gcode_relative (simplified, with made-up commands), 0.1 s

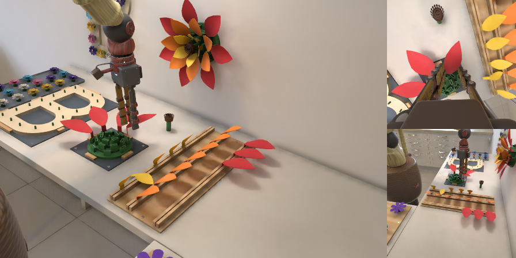R 590 96 84, 4 -10 -99, -13 -99 10, 38. Base. Camera 53 -737 647, 59 62 -51, 74 -66 6

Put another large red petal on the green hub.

G91 G1 X-0.5 Y-0.3 Z-0.6 A-0.2 B0.1 C-0.2 S36.9
